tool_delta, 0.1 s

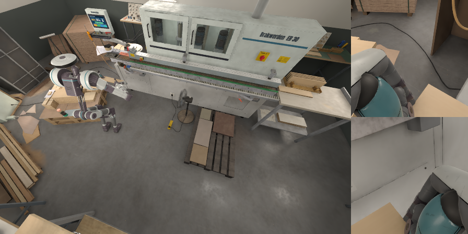R -971 1580 1780, -27 75 60, 92 1 39, 0, tips 30 55 100, 25 65 155, 9 55 93. L -1410 1575 1926, 44 89 16, 57 -14 -81, 0, tips 30 -54 100, 25 -65 155, 9 -55 93. Base. Camera 2154, 1 84 54, 100 -1 0

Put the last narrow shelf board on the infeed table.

R510484504503502499500t500500500i508463481 L511516506497502502500t500500500i508538480 B501499498
